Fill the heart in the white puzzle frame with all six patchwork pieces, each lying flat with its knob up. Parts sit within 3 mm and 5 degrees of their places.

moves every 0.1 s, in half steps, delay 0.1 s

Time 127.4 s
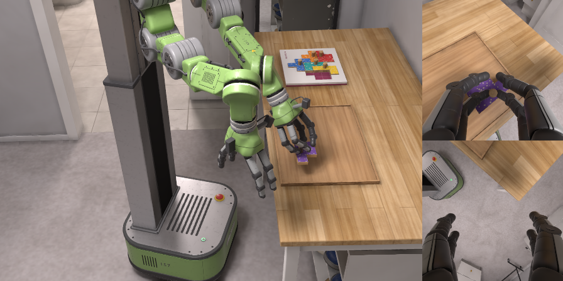C539 R514717477504600500564497423126t518426647i518574647m482574647r482426647e477671545 L559736527546581463438500422010t518513647i518487647m482488646r482514646e504675621

L524482599500534500500e500540600
L525488606500538500500
L525492606500538500500
L526494604500538500500
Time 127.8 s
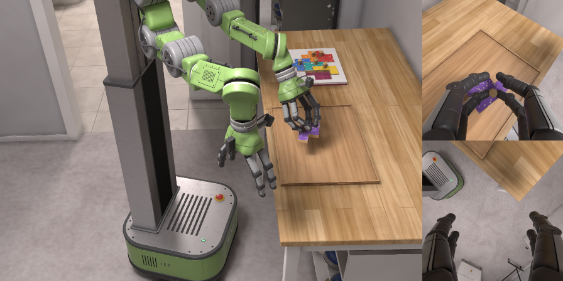C539 R514717478504600499564497423126t518426647i518574647m482574647r482426647e477671545 L565733550534581451418500443010t518513647i518487647m482488646r482514646e504684647

L527494602500538500500
L528496604500538500500
L527498605500538500500
L527498605500538500500
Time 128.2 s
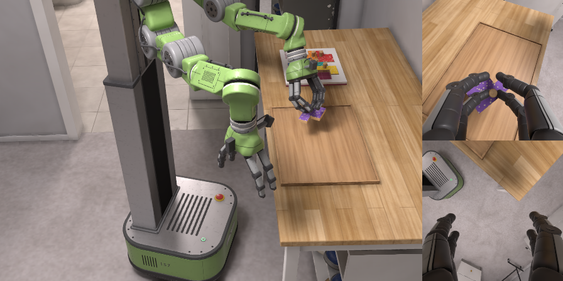C539 R514717477504600499564497423126t518426647i518574647m482574647r482426647e477671545 L570732571519580443405500468010t518513647i518487647m482488646r482514646e503687661

L527498605500538500500
L527498605500538500500
L527500605501538501500
L527500605501540501500
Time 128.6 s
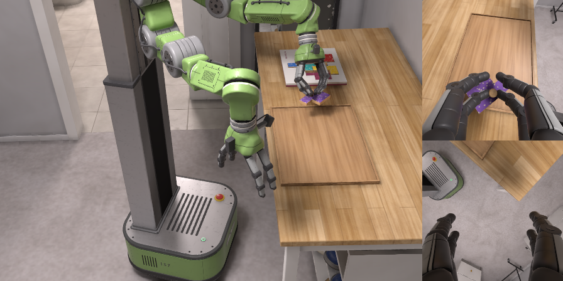C539 R514717477504600499564497423126t518426647i518574647m482574647r482426647e477671545 L575732591505580440400500492010t518513647i518487647m482488646r482514646e505686666

L527500602500540500500
L528500604500538500500
L527500605501538501500
L525502606501538501500
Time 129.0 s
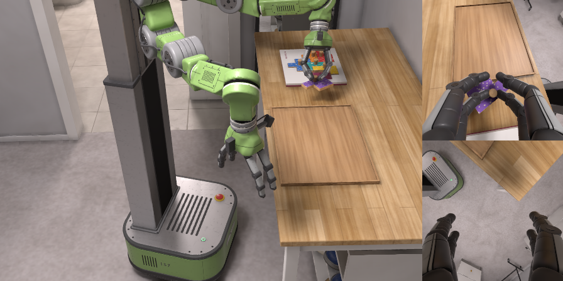C539 R514717477504600499564497423126t518426647i518574647m482574647r482426647e476671545 L582732615486580442403500524010t518513647i518487647m482488646r482514646e516683671

L526502604500538500500
L526504604500538500500
L526504601501538501500
L523506587501532501500
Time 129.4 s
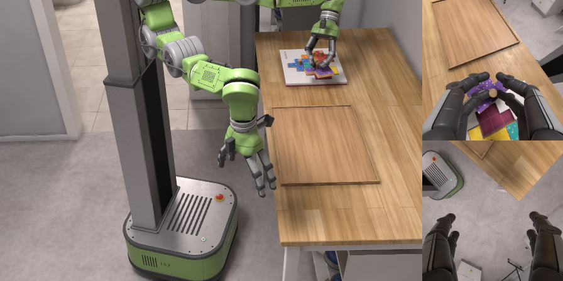C539 R514717477504600499564497423126t518426647i518574647m482574647r482426647e476671545 L586733634472579446412500547010t518513647i518487647m482488646r482514646e525679675

Re501498499 L517506572501526499500e551488518
L509510552501520499500
L505510534503514500500
L501510518
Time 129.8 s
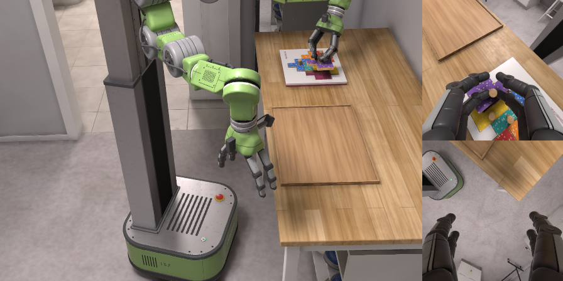C539 R514717477504600499564497423126t518426647i518574647m482574647r482426647e476671545 L590735649462579453422500563010t518513647i518487647m482488646r482514646e537675679

L498512507
L499510501
L500504500
hold
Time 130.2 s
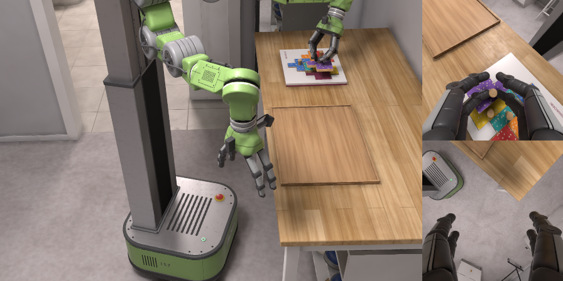C539 R514717477504600499564497423126t518426647i518574647m482574647r482426647e476671545 L590737649461580454423499563010t518513647i518487647m482488646r482514646e538676679

hold
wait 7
L496500501
hold
hold
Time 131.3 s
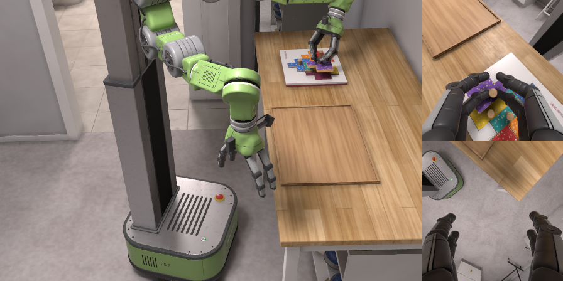C539 R514717477504600499564497423126t518426647i518574647m482574647r482426647e476671545 L590738649462580454423499563010t518513647i518487647m482488646r482514646e537677679

hold
L499510501
L497524503499500501500
L499530504
L499528504
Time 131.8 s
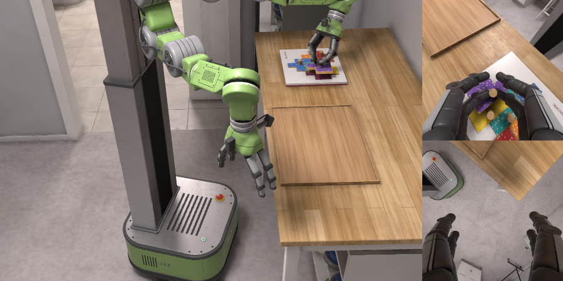C539 R514717477504600499564497423126t518426647i518574647m482574647r482426647e476671545 L590741649461579453423499563010t518513647i518487647m482488646r482514646e538679679

L497520503
L497512500
L499510501
L499510501
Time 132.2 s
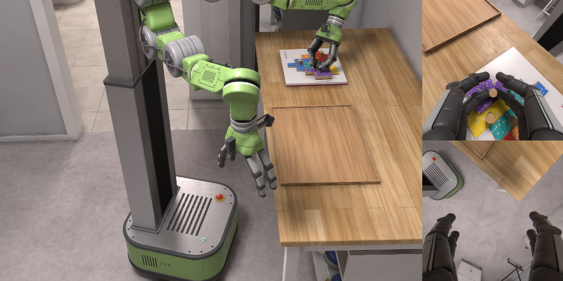C539 R514717477504600499564497423126t518426647i518574647m482574647r482426647e476671545 L590745649461579453423499563010t518513647i518487647m482488646r482514646e538681679

L499508501
L497506500
hold
hold
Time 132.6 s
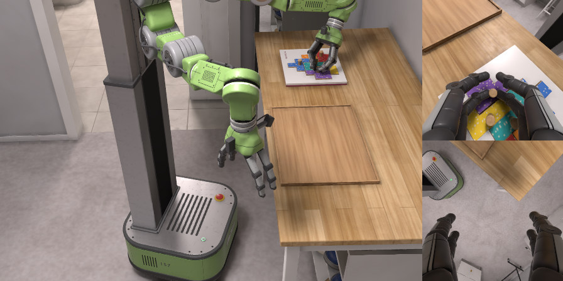C539 R514717477504600499564497423126t518426647i518574647m482574647r482426647e476671545 L590747649461579453423499563010t518513647i518487647m482488646r482514646e539682679

hold
Lm500503499r500498499
Lm500501500r500499500
Lt500501500i500499500m500499500r500501500
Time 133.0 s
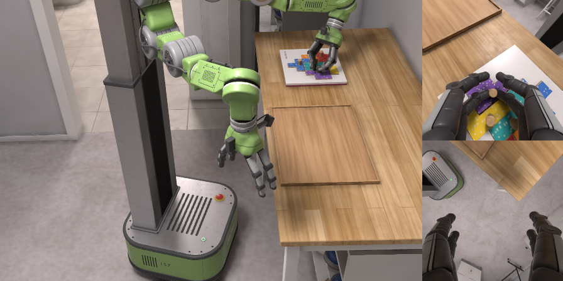C539 R514717477504600499564497423126t518426647i518574647m482574647r482426647e476671545 L590747649461579453423499563010t518513647i518487647m482488646r482514646e538682679

Lt500502500i500498500m500498500r500502500
Lt500503500i500497500m500497500r500503500
Lt500504500i500496500m500497500r500503500
Lt500509500i500491500m500491500r500508500
L497500503t500511500i500489500m500488500r500510500
